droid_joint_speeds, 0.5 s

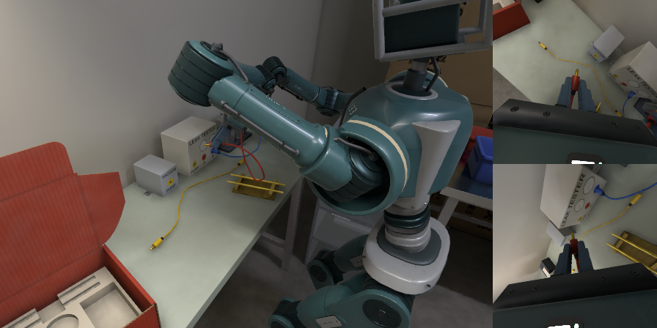R joints 67 21 -53 105 -129 88 104, 530 -6 242, 51 36 -78, -44 -67 -60, 13. L joints 126 29 -116 120 -94 87 125, 442 160 251, 42 34 -84, 64 -77 1, 13. Torso joints 366. Base. Camera -79 718 671, 50 -67 -54, -79 -61 3

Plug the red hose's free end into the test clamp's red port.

[-0.04, 0.17, 0.36, -0.07, 0.21, 0.05, 0.35, 1.00, -0.24, -0.18, -0.08, -0.13, -0.34, -0.23, -0.08, 1.00, 0.000, 0.000, 0.000, 0.000]
